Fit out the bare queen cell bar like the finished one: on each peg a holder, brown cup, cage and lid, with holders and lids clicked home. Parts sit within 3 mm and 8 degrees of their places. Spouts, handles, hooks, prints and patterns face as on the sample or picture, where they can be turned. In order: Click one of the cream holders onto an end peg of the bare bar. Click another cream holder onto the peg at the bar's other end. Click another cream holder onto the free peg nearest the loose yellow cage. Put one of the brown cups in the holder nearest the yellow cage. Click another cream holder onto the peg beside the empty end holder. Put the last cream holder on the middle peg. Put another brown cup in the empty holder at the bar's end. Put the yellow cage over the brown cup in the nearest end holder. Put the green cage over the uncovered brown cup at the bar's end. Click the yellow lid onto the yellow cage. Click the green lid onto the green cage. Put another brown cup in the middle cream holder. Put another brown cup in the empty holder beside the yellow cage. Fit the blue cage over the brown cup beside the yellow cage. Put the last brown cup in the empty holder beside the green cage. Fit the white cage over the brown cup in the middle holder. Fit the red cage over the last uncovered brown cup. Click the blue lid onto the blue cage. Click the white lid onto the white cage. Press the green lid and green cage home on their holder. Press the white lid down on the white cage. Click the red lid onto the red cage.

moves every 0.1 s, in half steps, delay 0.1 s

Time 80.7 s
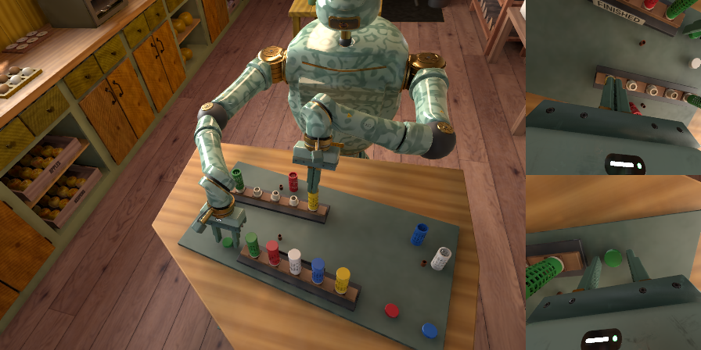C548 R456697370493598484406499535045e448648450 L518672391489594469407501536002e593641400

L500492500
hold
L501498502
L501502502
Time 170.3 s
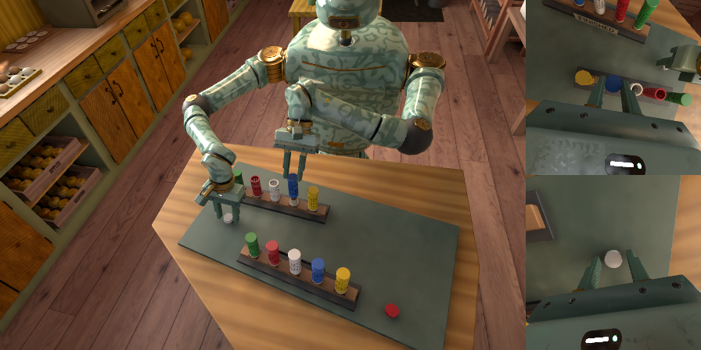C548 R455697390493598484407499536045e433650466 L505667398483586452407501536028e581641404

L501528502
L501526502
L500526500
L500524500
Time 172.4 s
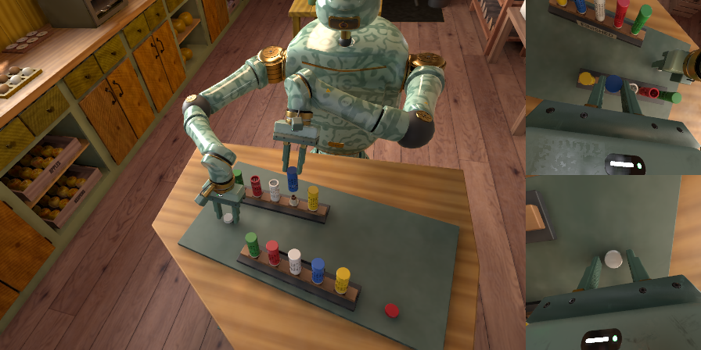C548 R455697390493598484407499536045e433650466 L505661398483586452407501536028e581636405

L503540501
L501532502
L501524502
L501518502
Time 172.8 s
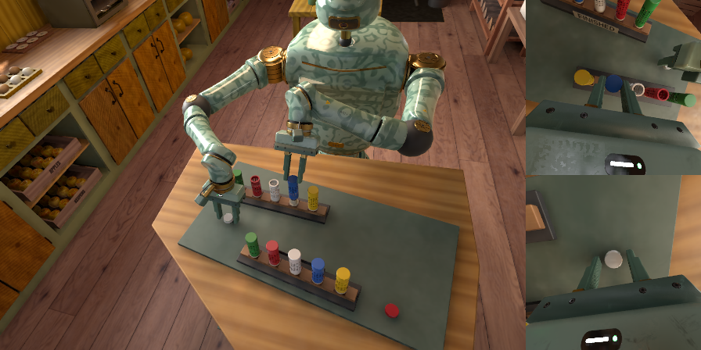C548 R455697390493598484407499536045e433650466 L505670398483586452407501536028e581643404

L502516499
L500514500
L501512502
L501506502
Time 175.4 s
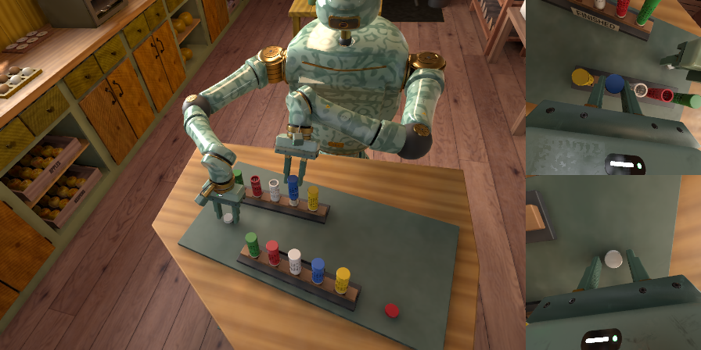C548 R455697390493598484407499536045e433650466 L505670398482586452407501536028e581643404

L500514500
L500526500
L501528502
L503522501
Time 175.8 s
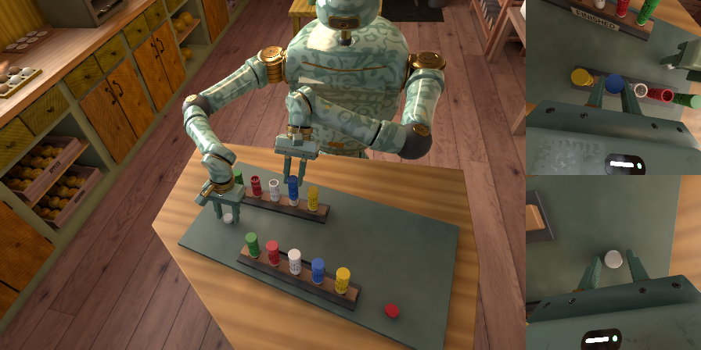C548 R455697390493598484407499536045e433650466 L505674398482586452407501536028e582646404

L503518501
L500514500
L500508500
hold
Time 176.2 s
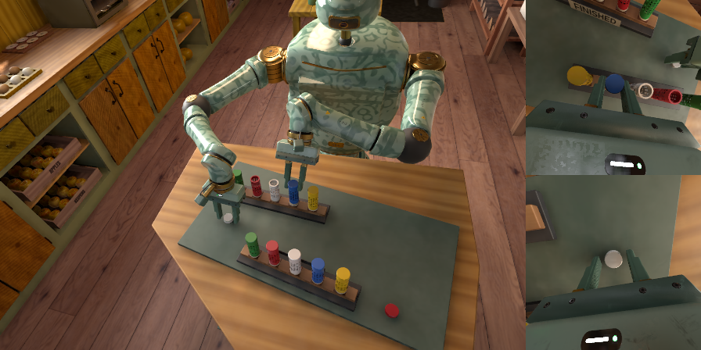C548 R455697390493598484407499536045e433650466 L505677398482586452407501536028e582649404

L501500502
hold
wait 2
L500508500e498514501
L500518500e499522503
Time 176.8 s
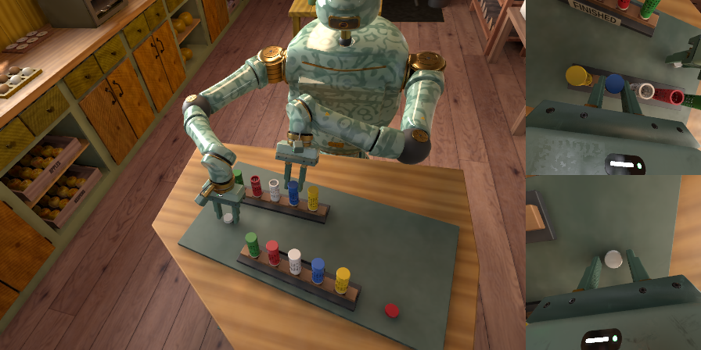C548 R455697390493598484407499536045e433650466 L505678398482586452407501536028e582650404

L500514500e499516503
hold
hold
hold
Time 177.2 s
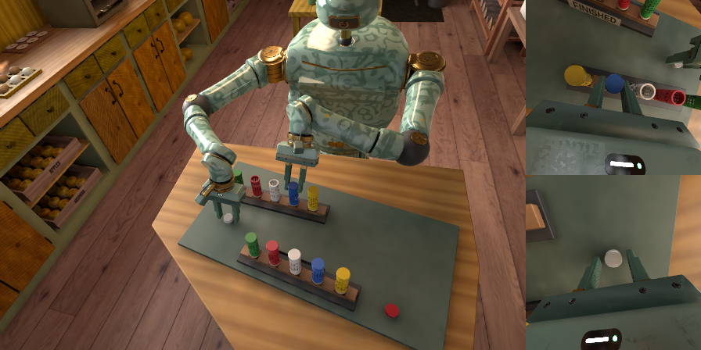C548 R455697390493598484407499536045e433650466 L505679398482585451407501536028e582651404

R500498500500500500476 L501506502
L501502502504500499515
hold
L501500502
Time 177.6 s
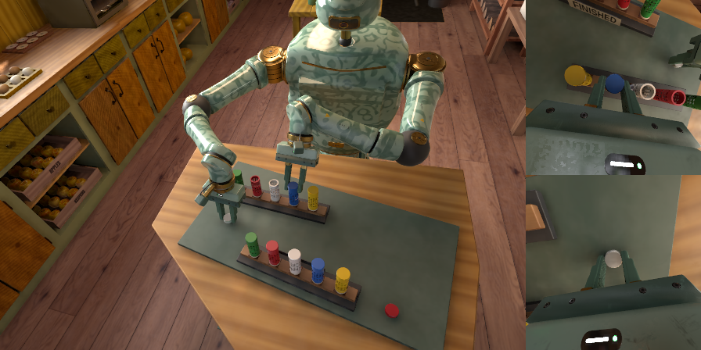C548 R455697390493598484407499536028e433650466 L505679398482586452407501536043e582651404

R501498502500500500491
R501494502 L503494501
R500474500 L503474501498500501500
R502448499 L502452499496500501500
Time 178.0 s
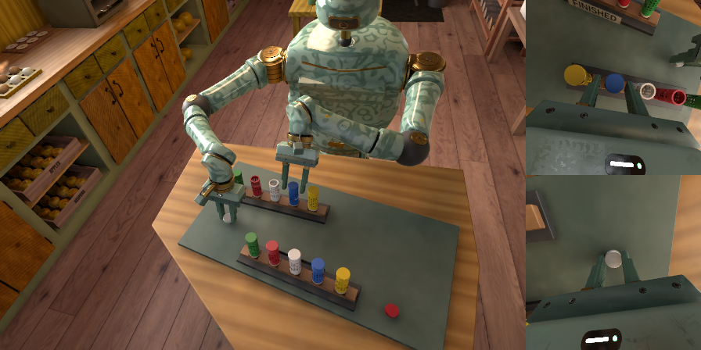C548 R454696390493598484407499536027e433649466 L506678398482586453407501536043e582649404

R504416501 L506446492
R508398504 L514454479498500501503
R524404509 L529470458500500500500
R545424515 L540488439
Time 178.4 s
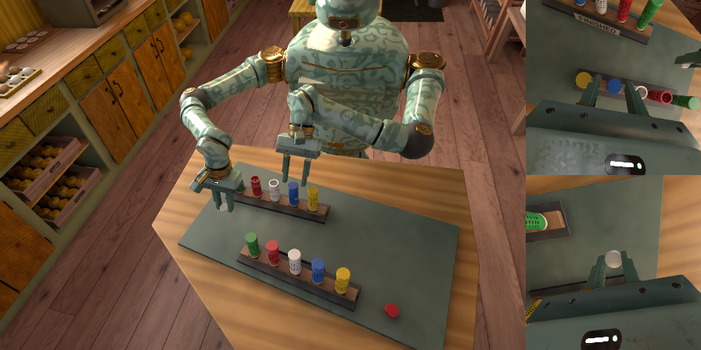C548 R455681390493598483407499536027e433641465 L507669396482585451407501536046e583643403

R568446523 L552504423e550538485
R585462530 L559516413e553550488
R593478536 L561524408502500499500e554550492
R595488535 L559526408e551546497
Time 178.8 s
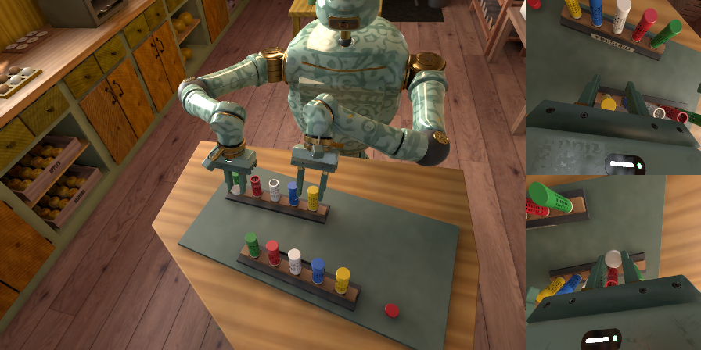C548 R471668396493598483407499536027e436630463 L518670378482586452407501536046e596652400

R588500533 L560530410
R576510529 L560530410
R555516521 L560528410500500500500
R533516513 L559528408
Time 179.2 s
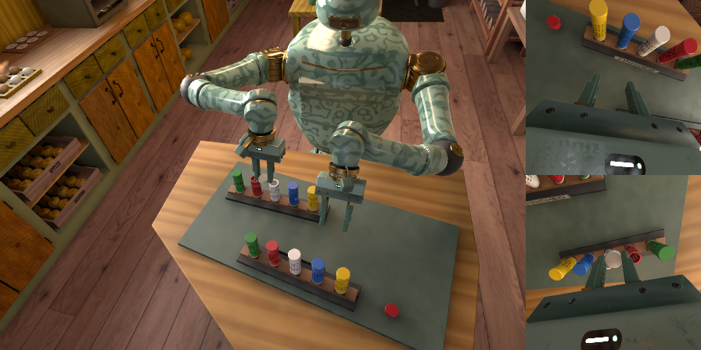C548 R488669402493598483407499536027e440628459 L531676358482586453407500536046e606659400

R514510506 L559528408
R505504503 L559528408500500500500
L558528411
L558528411
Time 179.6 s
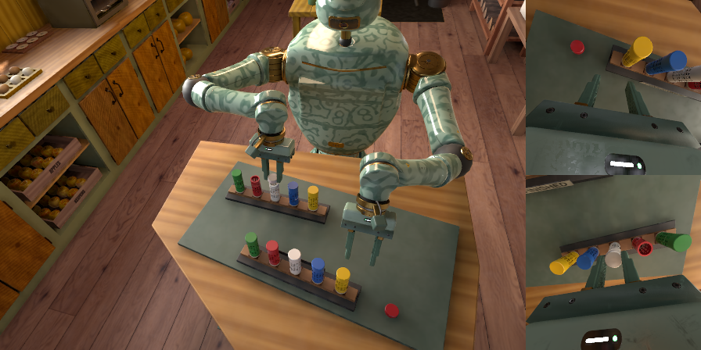C548 R491670403493598483407500536027e441628458 L544683338482587454407500536046e610661400

L552530419
L545530429
L531528451500500500500
L518522469
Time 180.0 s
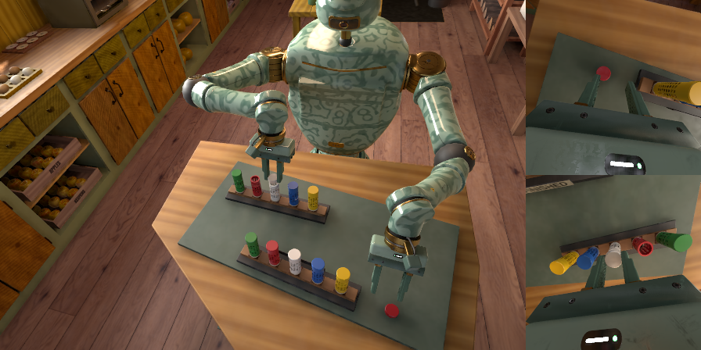C548 R491670403493598483407500536027e441628458 L555690322482587454407500536046e610660400

L507512487
hold
hold
hold
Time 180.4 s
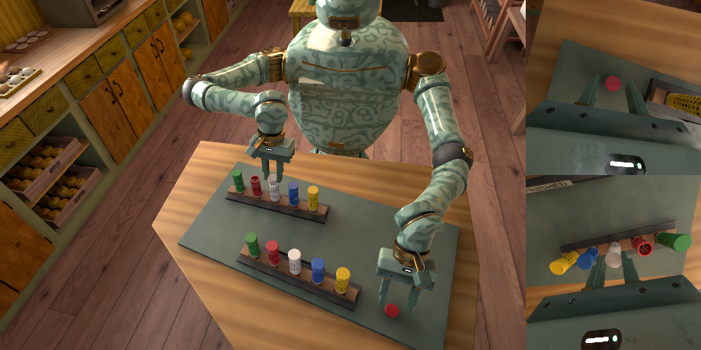C548 R491670403493598483407500536027e441628458 L556692319482587454407500536046e609660400

hold
hold
L499498503
R501498504
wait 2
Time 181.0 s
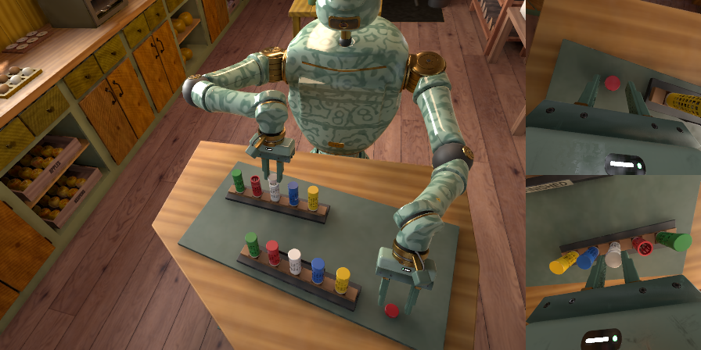C548 R491670403493598483407500536027e441628459 L556692319482587454407500536046e609660400

hold
R500506500 L500506500
R501514502 L498514501
R501516502 L500520500
R501512502 L500520500
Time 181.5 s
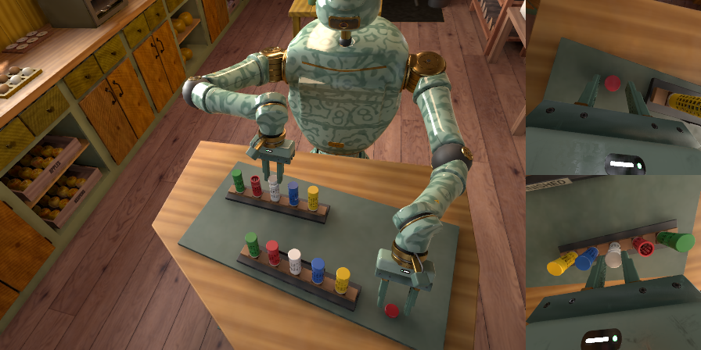C548 R491672403493598483407500536027e441629458 L556694319482587454407500536046e609661400

R501510502 L500516500
R501508502 L501510502
L501504502
hold
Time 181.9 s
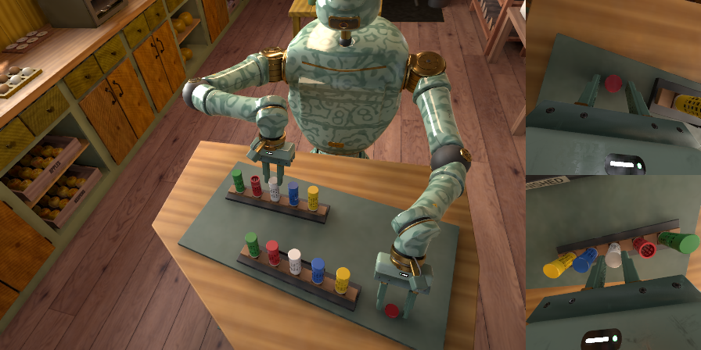C548 R491674403493598483407500536027e440631458 L556698319482587454407500536046e609663401

L500500500
hold
hold
R500500500
R500498500500500500514
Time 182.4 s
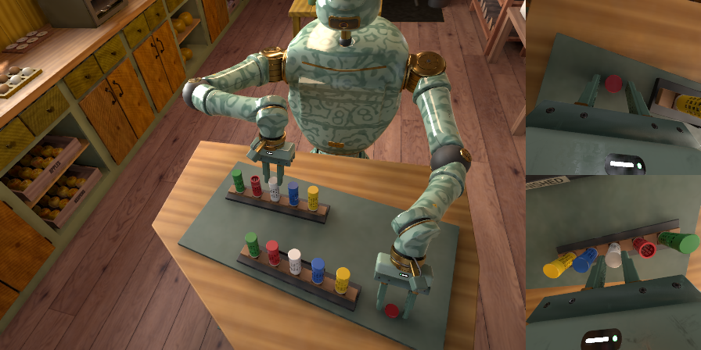C548 R491674403493598483407500536027e440631458 L556698319482587454407500536046e609663401

hold
hold
hold
hold
R501488502
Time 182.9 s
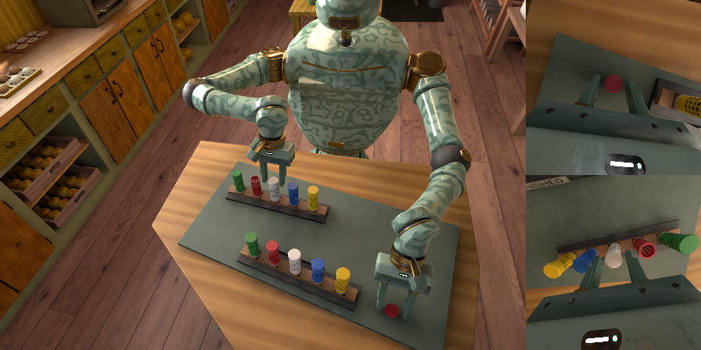C548 R491674403493598483407500536041e440631458 L556698319482587454407500536046e609663401

R501478502
R498476494
R494482487
R495490489
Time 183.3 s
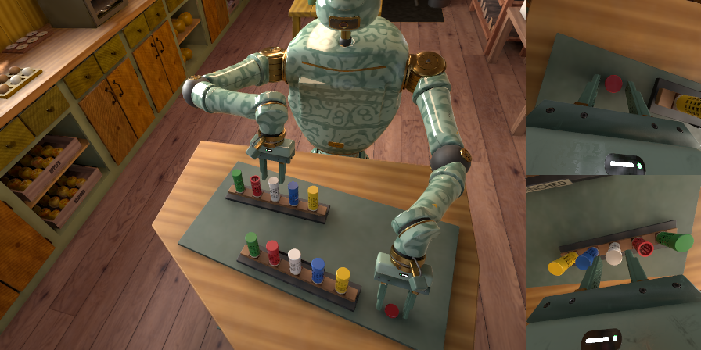C548 R491670402493598483407500536041e441628458 L556698319482587454407500536046e609663401

hold
hold
R501500502500500500465
hold
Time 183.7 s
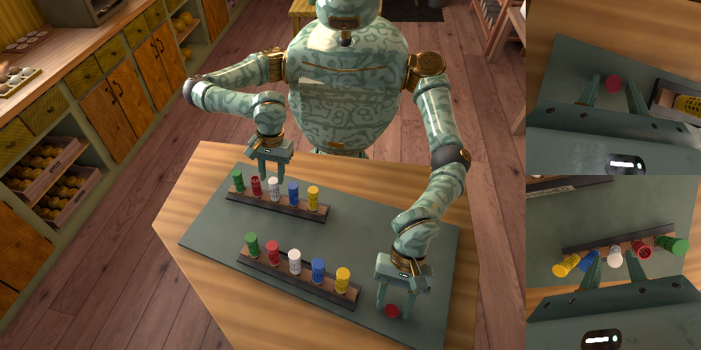C548 R490670401493598483407500536040e441628458 L556698319482587454407500536046e609663401

hold
hold
hold
R501504502
R501512502
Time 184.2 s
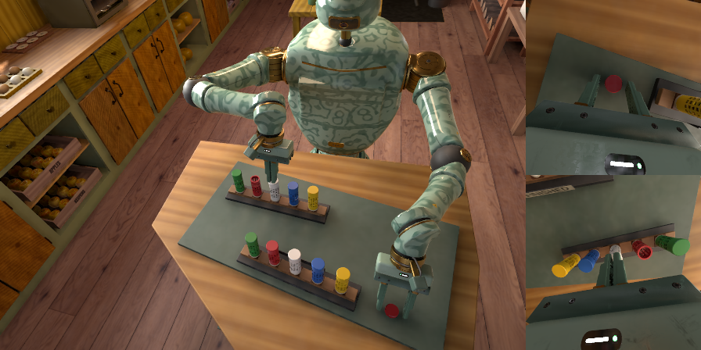C548 R490670401493598483407500536002e441628458 L556698319482587454407500536046e609663401

R500518500
R500520500
R500526500
R500532500
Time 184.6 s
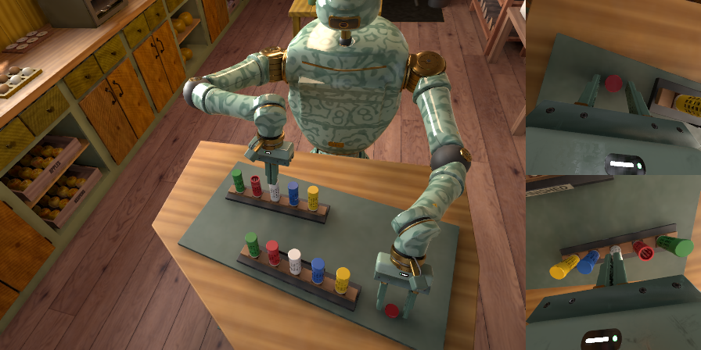C548 R490672401493598483407500536002e441630458 L556697319482587454407500536046e609663401

R497536499
R497534499
R498520501
R498506501
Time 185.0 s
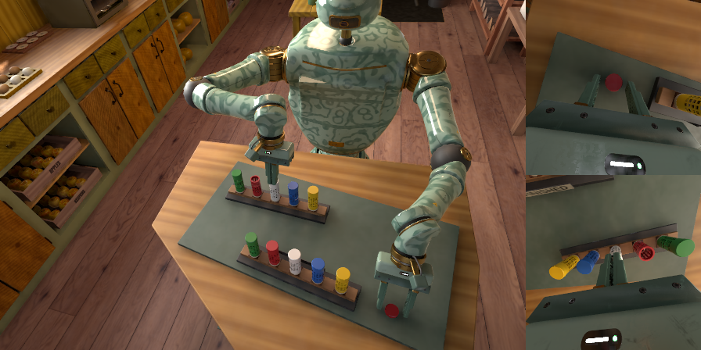C548 R490672401493598482407500536002e441630458 L556698319482587454407500536046e609663401

R498504501
hold
hold
R500504500
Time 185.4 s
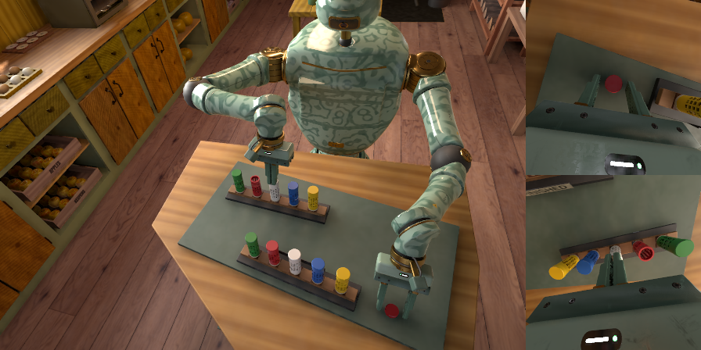C548 R490672401493598483407500536002e441630458 L556698319482587454407500536046e609663401

R500502500
R500498500
R501492502500500500539
R501492502
hold
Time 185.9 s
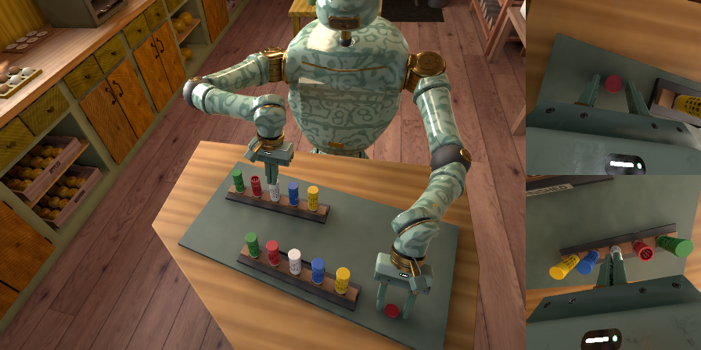C548 R490671401493598483407500536002e441629458 L556698319482587454407500536046e609663401

hold
hold
hold
hold
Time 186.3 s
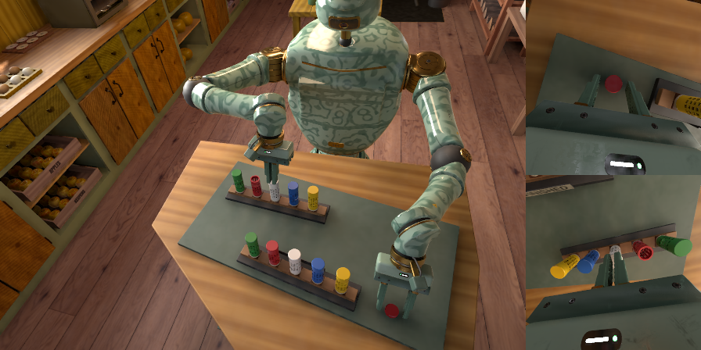C548 R490671401493598483407500536021e441629458 L556698319482587454407500536046e609663401

hold
R501500502
R503508510
R505514515
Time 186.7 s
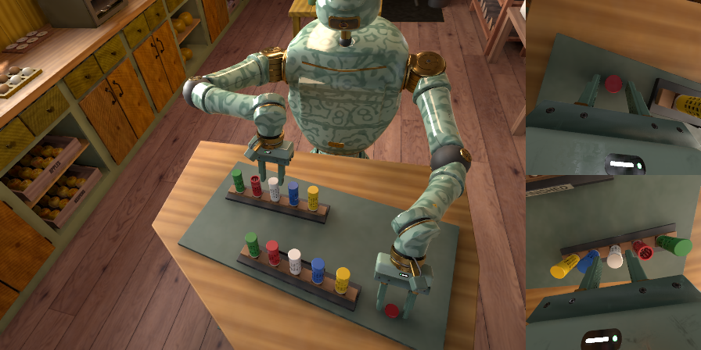C548 R491672402493598483407500536041e441629458 L556698319482587454407500536046e609663401

R504516511
R504512505
R503506501
R501502502
